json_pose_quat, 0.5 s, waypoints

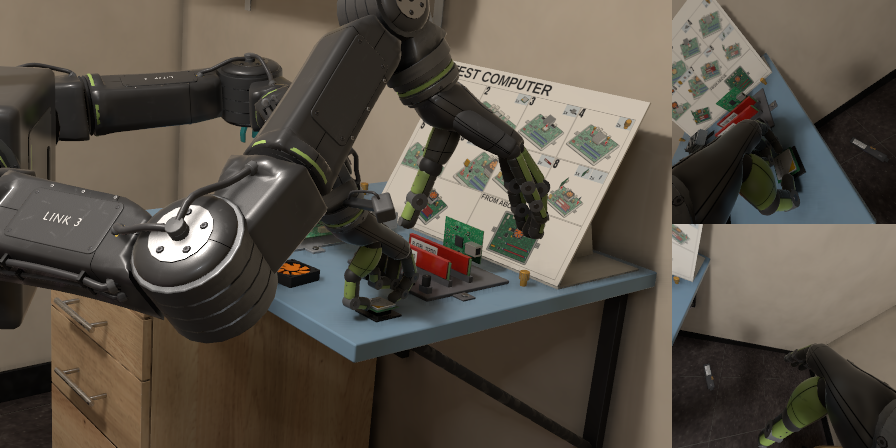R 538 -242 993, 0 0 -100, 100 0 0, 96, tips 15 -12 123, 21 106 124, 4 106 125, -13 107 122, -28 104 102. L 515 38 787, -1 0 -100, -86 -52 1, 19, tips 17 -23 106, 17 -70 107, 6 -44 70, -10 -40 62, -21 -39 56. Base. Camera 271 -1140 1253, 15 95 -28, 99 -13 7
{"right": {"position": [0.538, -0.242, 0.993], "rotation": [0.001, -0.707, -0.707, 0.000], "gripper": 0.096, "thumb": [0.015, -0.012, 0.123], "index": [0.021, 0.106, 0.124], "middle": [0.004, 0.106, 0.125], "ring": [-0.013, 0.107, 0.122], "little": [-0.028, 0.104, 0.102]}, "left": {"position": [0.515, 0.038, 0.787], "rotation": [0.001, 0.871, -0.491, -0.004], "gripper": 0.019, "thumb": [0.017, -0.023, 0.106], "index": [0.017, -0.070, 0.107], "middle": [0.006, -0.044, 0.070], "ring": [-0.010, -0.040, 0.062], "little": [-0.021, -0.039, 0.056]}, "base": [0.000, 0.000, 0.000]}

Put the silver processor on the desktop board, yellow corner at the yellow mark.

{"right": {"position": [0.539, -0.242, 0.993], "rotation": [0.001, -0.707, -0.707, 0.001]}, "left": {"position": [0.516, 0.038, 0.786], "gripper": 0.025, "thumb": [0.016, -0.018, 0.107], "index": [0.017, -0.074, 0.107], "middle": [0.006, -0.044, 0.073], "ring": [-0.010, -0.040, 0.065], "little": [-0.021, -0.039, 0.059]}}
